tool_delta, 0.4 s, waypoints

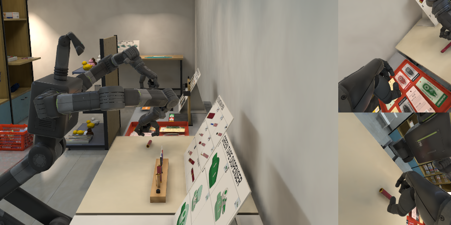R -103 534 1875, 4 95 31, -99 0 12, 17, tips 17 24 106, 17 70 107, 6 43 74, -10 40 66, -22 39 59. L -108 378 2180, 0 100 0, -95 0 30, 10, tips 17 -29 106, 18 -65 108, 6 -43 74, -10 -40 66, -21 -39 60. Base. Camera 582, 0 22 98, 100 1 0

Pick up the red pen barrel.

R515499549500500500501t500500500i500500500m500500499r500500500l500500500 L500500500500500500499t500500500i500500500m500500500r500500500l500501500 B500500500
